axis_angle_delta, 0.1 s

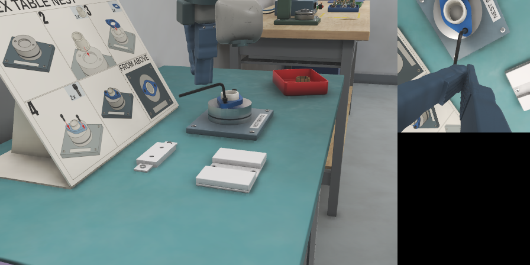R 551 269 116, 12 -6 -99, -91 40 -14, 0. Camera 19 829 297, 65 -67 -35, -72 -69 -2

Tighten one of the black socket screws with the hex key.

position: -0.2 0.0 -1.1
